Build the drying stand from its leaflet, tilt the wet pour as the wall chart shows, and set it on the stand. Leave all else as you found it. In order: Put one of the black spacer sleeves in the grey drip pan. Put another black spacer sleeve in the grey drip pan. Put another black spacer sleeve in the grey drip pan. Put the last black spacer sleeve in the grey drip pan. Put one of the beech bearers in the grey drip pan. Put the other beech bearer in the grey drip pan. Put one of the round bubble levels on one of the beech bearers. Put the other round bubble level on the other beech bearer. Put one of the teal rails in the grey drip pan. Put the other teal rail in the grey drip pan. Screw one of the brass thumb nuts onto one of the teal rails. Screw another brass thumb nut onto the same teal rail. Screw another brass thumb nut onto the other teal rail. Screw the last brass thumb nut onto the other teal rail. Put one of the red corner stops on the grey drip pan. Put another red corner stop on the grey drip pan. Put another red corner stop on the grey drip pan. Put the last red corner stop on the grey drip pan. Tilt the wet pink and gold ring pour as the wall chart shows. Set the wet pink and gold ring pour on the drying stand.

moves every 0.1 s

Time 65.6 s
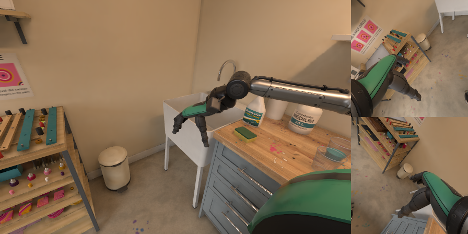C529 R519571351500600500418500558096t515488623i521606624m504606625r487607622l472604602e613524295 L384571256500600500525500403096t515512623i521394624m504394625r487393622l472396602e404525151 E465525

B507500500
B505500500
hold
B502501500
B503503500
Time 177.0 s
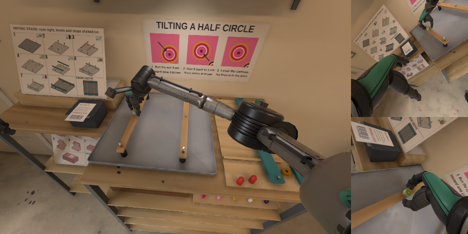C543 R462602375500600501443500582036t515522624i524572626m506573625r490540564l479539557e551560314 L400566298500600500491500400096t515512623i521394624m504394625r487393622l472396602e383521191 E485538

R502474499t501511498i499496499m500496499r500500503l501500503
R514467497t500501500i500498500m500498500r500500501l500500501
R530469493499499500500t500504500i500497500m500498500
R544480491t501513497i500493498m500494498r500500497l500501498
R552493489499499500500t500497500i501500500m500499500r500500501l501500500e551501495
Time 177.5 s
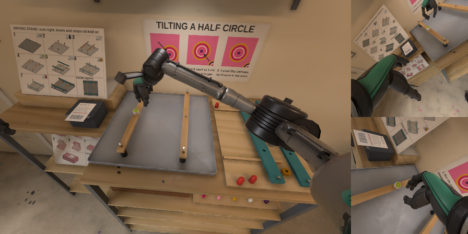C543 R476589372500600501442500582019t516533622i523566624m506568624r490540564l478539558e563557315 L400566298500600500491500400096t515512623i521394624m504394625r487393622l472396602e383521191 E485538

R555499488500498499500t499493501i500502501r500500501
R555500488499498499500
R555500488l500500501
R555501487499498500500
R555501487
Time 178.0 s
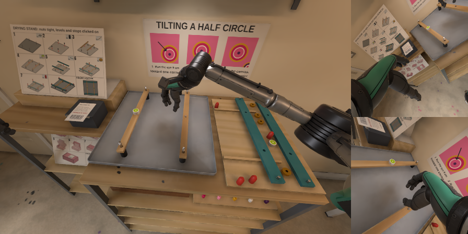C543 R504589366500600501440499580032t515523624i523570626m506570625r490540566l479539560e590557307 L400566298500600500491500400096t515512623i521394624m504394625r487393622l472396602e383521191 E485538

R555501488499498500500
R555500488e544484471
R555500488499498499500
R555500488
R555501488499499500500
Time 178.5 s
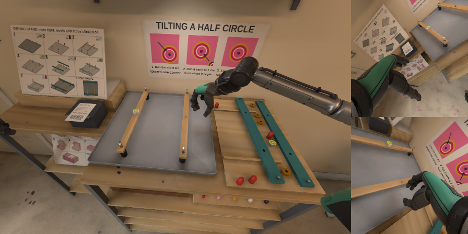C543 R533589360501600500438500578032t515523624i523570626m506570625r490540566l479539560e613549291 L400567298500600500491500400096t515512623i521394624m504394625r487393622l472396602e383521191 E485538

R555500488499499500500
R555499488499498500500
R554499488499498500500
R554500488
R554500488499499500500
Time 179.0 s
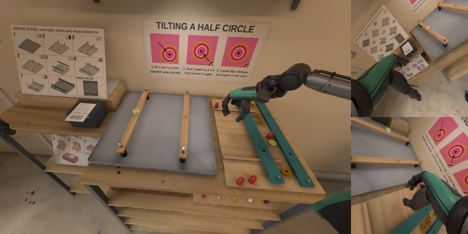C543 R561589353501600500436501577032t515523624i523570626m506570625r490540566l479539560e626533270 L400567298500600500491500400096t515512623i521394624m504394625r487393622l472396602e383521191 E485538

R554500489499498500500
R555500489e505477469
R555500489500499499500
R554500488500498499500
R553501488
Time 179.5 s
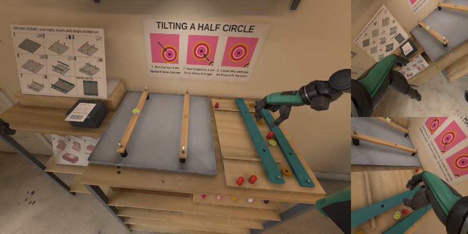C543 R590589347501600500433501575032t515523624i523570626m506570625r490540566l479539560e629520254 L400566298500600500491500400096t515512623i521394624m504394625r487393622l472396602e383521191 E485538

R549507489499499500500
R542514491499499500500
R526523495
R511528498
R502525500
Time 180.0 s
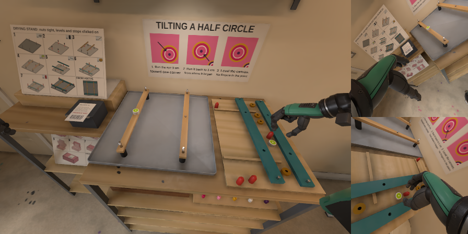C543 R605599344501600499433501574032t515523624i523570626m506570625r490540566l479539560e629521250 L400566298500600500491500400096t515512623i521394624m504394625r487393622l472396602e383521191 E485538

R501518500
R500509499
hold
hold
R499500500
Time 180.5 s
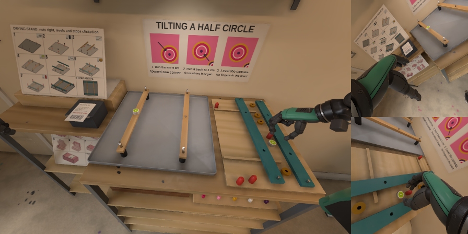C543 R605603344501600499433502574032t515523624i523570626m506570625r490540566l479539560e629522252 L400566298500600500491500400096t515512623i521394624m504394625r487393622l472396602e383521191 E485538

hold
hold
hold
R500510499501499501500
R499520499
R498524499
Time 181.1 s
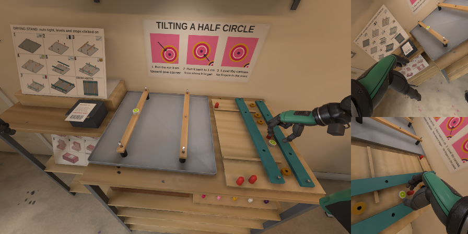C543 R605606344500600500432501573032t515523624i523570626m506570625r490540566l479539560e630523253 L400566298500600500491500400096t515512623i521394624m504394625r487393622l472396602e383521191 E485538

R499521500
R500517500
R500512500501500500500
R500507499
hold
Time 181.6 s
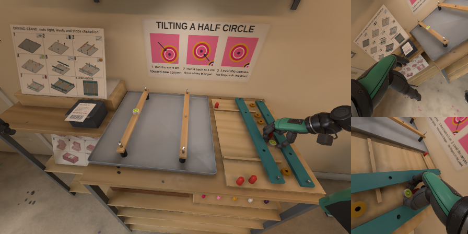C543 R604615344500600500432500573032t515523624i523570626m506570625r490540566l479539560e630526255 L400566298500600500491500400096t515512623i521394624m504394625r487393622l472396602e383521191 E485538

hold
R500499500t500503500i500496499m500498500
Rt500508500i500494499m500493500
Rt500510500i500495500m500490500
Rt500504500i500497500m500496500
Ri500501500m500500499
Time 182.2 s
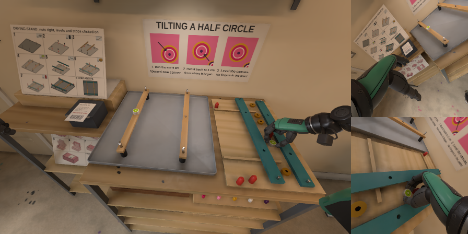C543 R604615344500600501432500573022t515529625i524565625m506565626r490540566l479539560e630525255 L400566298500600500491500400096t515512623i521394624m504394625r487393622l472396602e383521191 E485538

Rt501509497i500497499m500497498r500500498l500501498
Rt502516495i499494498m500493497r500500497l501500497
Rt502517495i499492498m500491497r500500497l501500497
Rt501516495i499491498m499490497r500500497l501500497
Rr500500497
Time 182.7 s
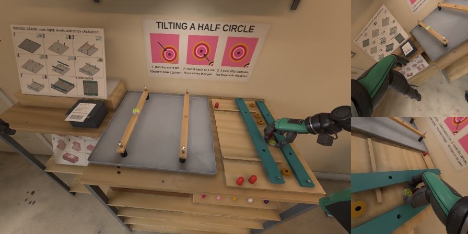C543 R604615344500600500432500573019t515531624i524565625m506565625r490540563l479539556e630525255 L400566298500600500491500400096t515512623i521394624m504394625r487393622l472396602e383521191 E485538

Rr500500497l500500498
Rt501517495r500500497l500500498
hold
R500498500r500501497l500501498
R500487500
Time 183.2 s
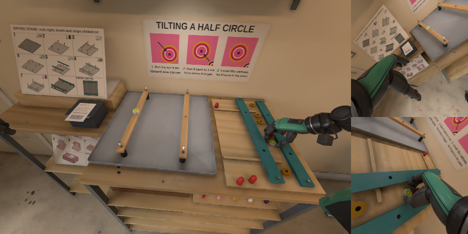C543 R604615344500600500432500573019t515531624i524564625m505564625r490540559l479540553e629525255 L400566298500600500491500400096t515512623i521394624m504394625r487393622l472396602e383521191 E485538

R500473500
R498459500r500501499l500501499
R495453501
R482456505
R469466510499499500500r499501499l500501499
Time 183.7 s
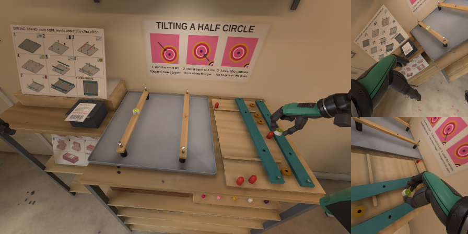C543 R603597344500600501432500573019t515531624i524564625m505564625r490542557l478541551e629520250 L400566298500600500491500400096t515512623i521394624m504394625r487393622l472396602e383521191 E485538

R457481514
R450493516
R447499516500499501500
R448499516
R448499515
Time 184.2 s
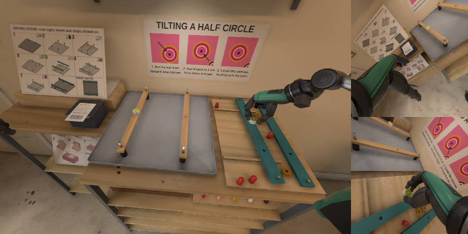C543 R576590352500600500431500572019t515531624i524564625m505564625r490542556l478542551e628526262 L400566298500600500491500400096t515512623i521394624m504394625r487393622l472396602e383521191 E485538

R447500515501499500500
R447500516
R448500517
R448500516
R448500515500499500500e475527538
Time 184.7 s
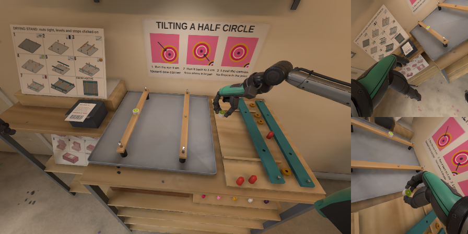C543 R548591361500600500430500572019t515531624i524564625m505564625r490542556l478542551e621543280 L400566298500600500491500400096t515512623i521394624m504394625r487393622l472396602e383521191 E485538

R448499516t500516495i498491497r500501500
R448499516
R451502514
R456505513501499500500
R468512509
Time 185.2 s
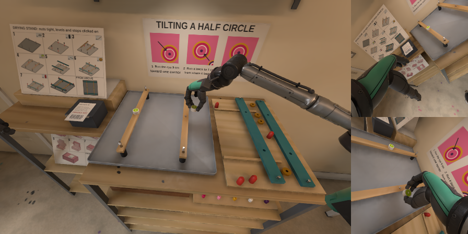C543 R522591369500600500429500571019t514531624i523564625m505564625r490543556l478542551e604553298 L400566298500600500491500400096t515512623i521394624m504394625r487393622l472396602e383521191 E485538

R481520505
R492521502
R498517501
R501509500
hold
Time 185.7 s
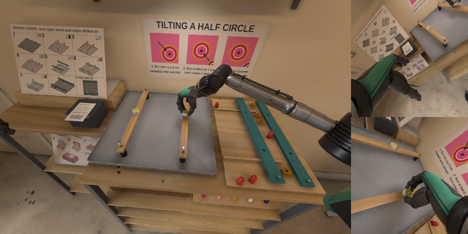C543 R517600370500600500429500570019t514531624i523564625m505564625r490543556l478542551e600557300 L400566298500600500491500400096t515512623i521394624m504394625r487393622l472396602e383521191 E485538

hold
R500500500
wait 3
R500501499
R500503499
R500504500
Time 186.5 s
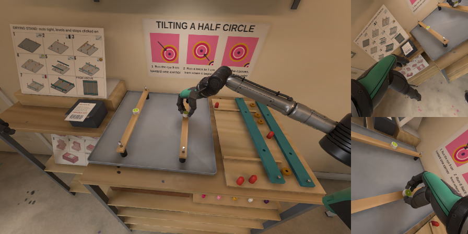C543 R517601370500600500429500570019t514531624i523564625m505564625r490543556l478542551e600557300 L400566298500600500491500400096t515512623i521394624m504394625r487393622l472396602e383521191 E485538

R500503501
R500502501
R499501500
R499501499
R500501498
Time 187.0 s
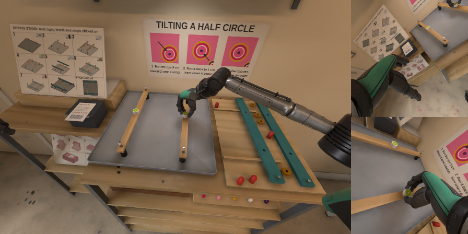C543 R517602370500600500429500570019t514531624i523564625m505564625r490543556l478542551e600558300 L400566298500600500491500400096t515512623i521394624m504394625r487393622l472396602e383521191 E485538

R501501498
R501501499
R501501500
R501502501
hold
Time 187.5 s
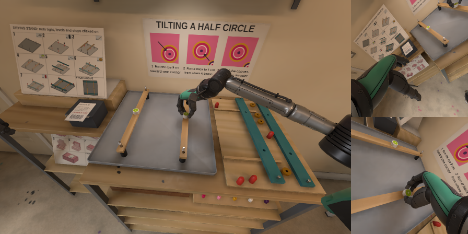C543 R517602370500600500429500570019t514531624i523564625m505564625r490543556l478542551e600558300 L400566298500600500491500400096t515512623i521394624m504394625r487393622l472396602e383521191 E485538

R500502500
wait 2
R500502500t502520493i498489497m501489495l500500501
R500504500t504532486i498483494m500483492
R500507500t505536483i497481493m500481491
R500508500t505538482i497481492m499481491l501500500
R500509500
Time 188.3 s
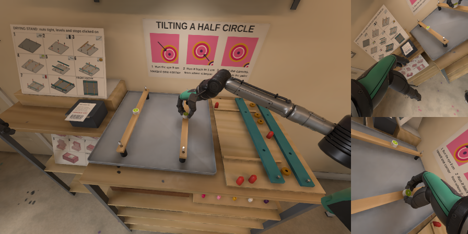C543 R517603371500600501429499570018t514531624i523563625m508564625r490543556l478542551e600558300 L400566298500600500491500400096t515512623i521394624m504394625r487393622l472396602e383521192 E485538

R500510500
hold
R501511500
hold
hold
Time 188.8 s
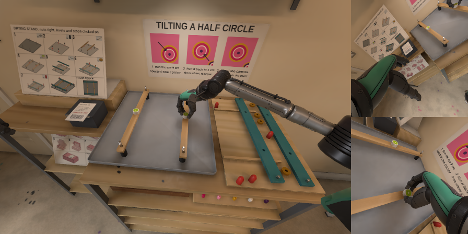C543 R517603371500600501429499570018t514531624i523563624m507564624r490543556l478542551e600559300 L400566298500600500491500400096t515512623i521394624m504394625r487393622l472396602e383521192 E485538

R501505500
R501500500t504530488i498486495m499486494
R500500500t501510497i499495498m500495498
Rt500499500i499500500m501500500
Rt500499500i500501500m500501500
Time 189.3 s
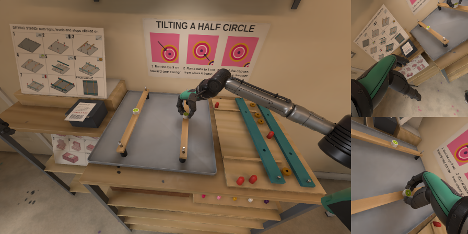C543 R517603370500600500429500570021t514529624i523564625m507565625r490543556l478542551e600558300 L400566298500600500491500400096t515512623i521394624m504394625r487393622l472396602e383521191 E485538

Rt500499500i500501500m500501500
Rt500498500i500502500m500502500
Rt500493500i500506500m500505500r500499501l500499501
Rt501491500i500511500m500509500r500500503l500500503
Rt501494500i500508500m500507500r500499504l500499504
Ri500502500m500502500r500499503l501497504
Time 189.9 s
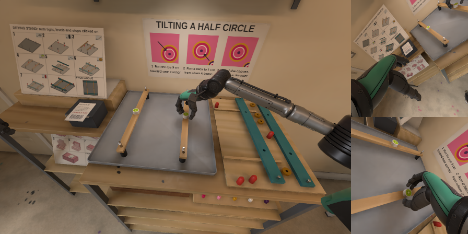C543 R517603370500600500429500570037t515521624i524574625m507573625r490543558l478542553e600558300 L400566298500600500491500400096t515512623i521394624m504394625r487393622l472396602e383521191 E485538

R500497500t500498500i500501500m500502500r500497504l501498504
R500485500t500494500i500505500m500506500r500498504l501499504
R503473500r500499504
R516467498500497500500
R531469497500493500500i500501501r500500502l500500501
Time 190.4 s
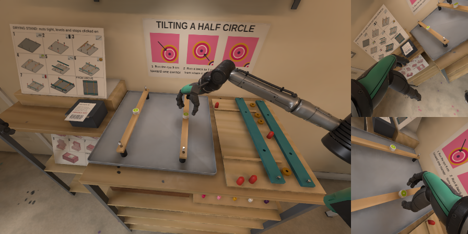C543 R520594370500600501428500569050t515515624i524579625m507580625r490540565l479539559e602555299 L400566298500600500491500400096t515512623i521394624m504394625r487393622l472396602e383521191 E485538

R545480496499490500500
R553492495499489500500
R557499495499489500500
R557500495500489500500
R557500495500489500500
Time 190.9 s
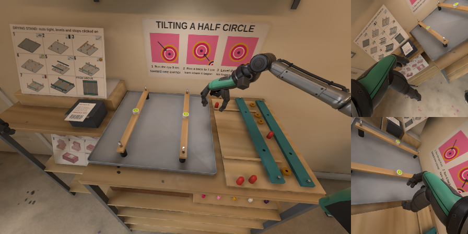C543 R546589367500600500416500554051t515514624i524580626m507580625r490540566l479539560e616548288 L400566298500600500491500400096t515512623i521394624m504394625r487393622l472396602e383521191 E485538

R557500495499489500500
R556500495499488499500
R556500494499488499500
R556500494499489500500
R556500495500489500500
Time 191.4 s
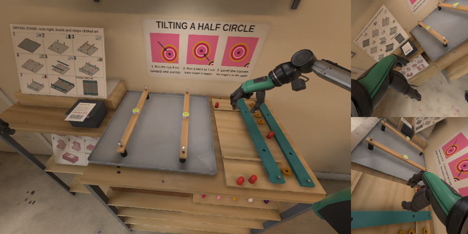C543 R576589365500600500407500536051t515514624i524580626m507580625r490540566l479539560e622541279 L400566298500600500491500400096t515512623i521394624m504394625r487393622l472396602e383521191 E485538

R556500495500489499500
R556500495499489499500
R556500495499488499500e497500505
R555502495499488499500
R551508495500489499500
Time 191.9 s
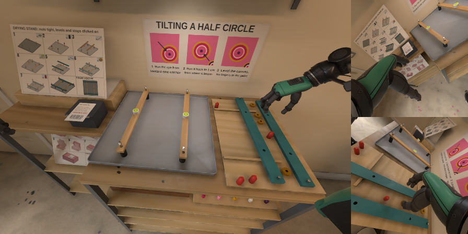C543 R605589362500600500401500516051t515514624i524580626m507580625r490540566l479539560e622541279 L400566298500600500491500400096t515512623i521394624m504394625r487393622l472396602e383521191 E485538

R543518496499490499500
R527525498499494499500
R510529499
R502527500
R500519500
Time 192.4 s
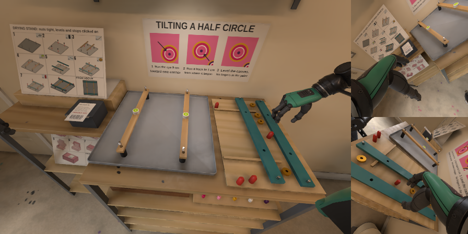C543 R617601361500600500400500507051t515514624i524580626m507580625r490540566l479539560e618546284 L400566298500600500491500400096t515512623i521394624m504394625r487393622l472396602e383521191 E485538

R500510500
hold
hold
hold
hold
R499510500501499500500
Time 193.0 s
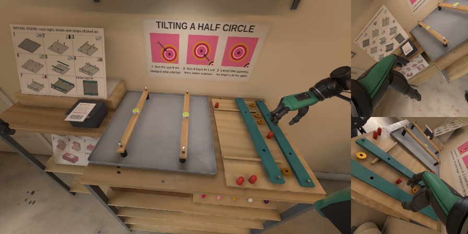C543 R618604361501600500400501507051t515514624i524580626m507580625r490540566l479539560e618547285 L400566298500600500491500400096t515512623i521394624m504394625r487393622l472396602e383521191 E485538

R499520499501499501500
R499524499
R499521500
R500517500
R500513500
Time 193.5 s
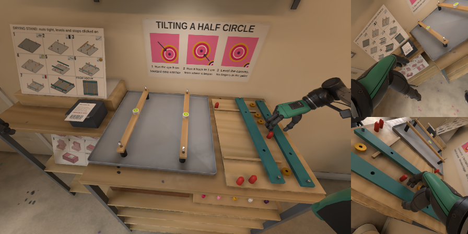C543 R617614361500600500400500506051t515514624i524580626m507580625r490540566l479539560e616551286 L400566298500600500491500400096t515512623i521394624m504394625r487393622l472396602e383521191 E485538

hold
hold
R500500499
Rt500506500i500494500m500495500
Rt500512500i500488500m500489500
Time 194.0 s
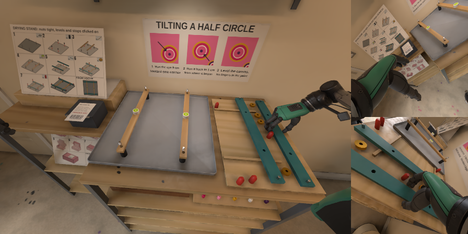C543 R617616360500600500400500506049t515515624i524578626m507579625r490540566l479539560e616551286 L400566298500600500491500400096t515512623i521394624m504394625r487393622l472396602e383521191 E485538

Rm500488500
Rt501508499i500496499m499497500r500500499l500500499
Rt502523494i499490497m499493497r500500497l501500498
Rt504537486i498483494m499486493l501500497
Rt504538485i498481494m499484493r500500497
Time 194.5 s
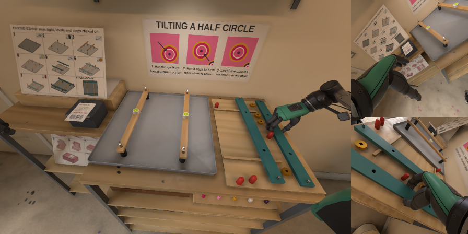C543 R617616360500600500400500506034t515523624i524572625m506572625r490540564l479539558e616551286 L400566298500600500491500400096t515512623i521394624m504394625r487393622l472396602e383521191 E485538

Rt504539484i497477493m499480493r500500497l501500497
Rr500500497
Rr500500497l500500498
Rt504535487i498479495m500482494r500501497l500500498
R500494501t504533488i499480495m500483494l500501498
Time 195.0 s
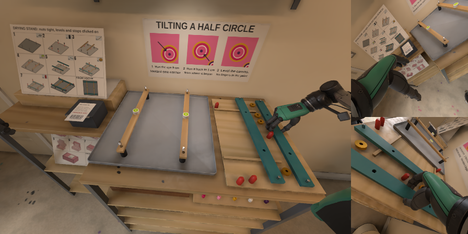C543 R617616360500600500400500506034t515523624i523572625m506572625r490540559l479539554e616551286 L400566298500600500491500400096t515512623i521394624m504394625r487393622l472396602e383521191 E485538

R500485501t503532488i499481495m500484494r500501498l500501498
R500473500t503530490i498483495m500485495r500501498
R500463499t503528491i498484496m499486496l500501499
R500458499t503527492i498485496m499487496r500501499l500501499
R500457499t503526492r499501499
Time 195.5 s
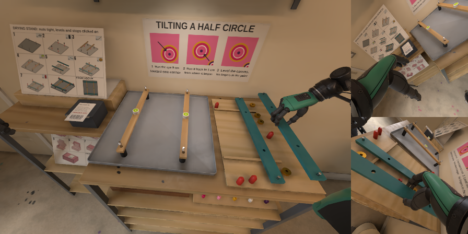C543 R617602361500600501400500506034t515523624i524572626m506572625r490541557l478541552e618546284 L400566298500600500491500400096t515512623i521394624m504394625r487393622l472396602e383521191 E485538

R500462500r499501499l500501499
R500469500
R499480500t503529491i498484496m499486495r500501500
hold
R500498500t503530490i498483496r500501500
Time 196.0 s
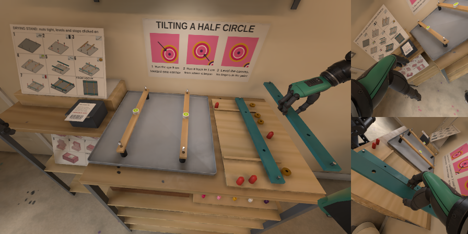C543 R617588361500600501400500506034t515523624i524572626m506572625r490542556l478542551e619543284 L400566298500600500491500400096t515512623i521394624m504394625r487393622l472396602e383521191 E485538

hold
hold
B501504500
B505515500
R498498499 B510530499
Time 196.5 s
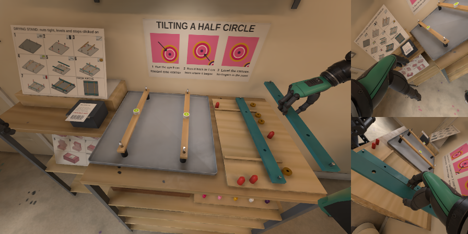C543 R617589361500600500400500506034t515523624i523572626m506572625r490543556l478542551e617543284 L399566298499600500491500400096t515512623i521394624m504394625r487393622l472396602e381521191 E485538

B513543498
B515549499
B515548499
B513540499
B509528499
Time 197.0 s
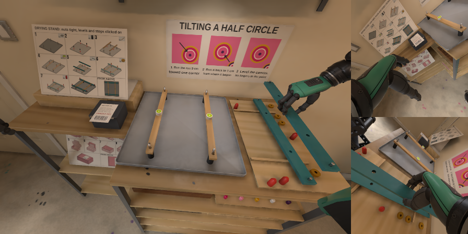C543 R617588361501600500400501506034t515523624i523572626m506572625r490543556l478542551e621543284 L400567298501600500491500400096t515512623i521394624m504394625r487393622l472396602e385521191 E485538

Rt502529490m500486495
hold
hold
hold
hold
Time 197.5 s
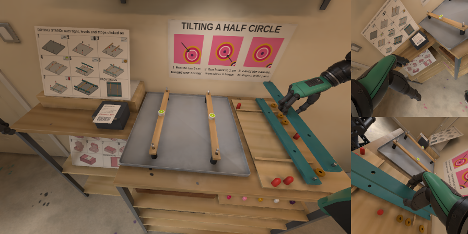C543 R617589360500600500400500506034t514523624i523571626m506572625r490543556l478542551e618543284 L399566298499600500491500400096t515512623i521394624m504394625r487393622l472396602e382521191 E485538

hold
hold
hold
hold
hold
